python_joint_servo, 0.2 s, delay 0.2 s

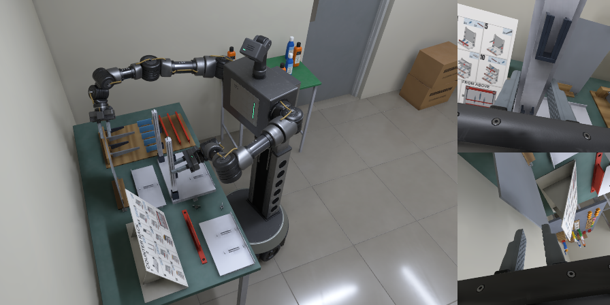R joints 99 25 -100 30 -67 47 48, 748 -281 1201, 27 64 -72, -88 47 8, 24. L joints 84 9 -115 118 -42 -96 -27, 554 -2 1098, 95 -25 -21, -25 -97 1, 38. Torso joints 861. Base. Camera 1075 1088 2428, -43 -55 -72, -80 60 3
right.servo_j([1.732, 0.442, -1.747, 0.531, -1.163, 0.818, 0.835])
right.gripper.move(0.024)
left.servo_j([1.464, 0.149, -1.999, 2.053, -0.731, -1.672, -0.468])
left.gripper.move(0.038)
torso.move(0.861)
base.move(0.000, 0.000, 0.000)

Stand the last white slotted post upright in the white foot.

right.servo_j([1.712, 0.268, -2.215, 0.332, -0.690, 1.289, 1.021])
left.servo_j([1.462, 0.150, -1.994, 2.055, -0.731, -1.675, -0.475])
left.gripper.move(0.028)
base.move(0.000, 0.000, -0.001)
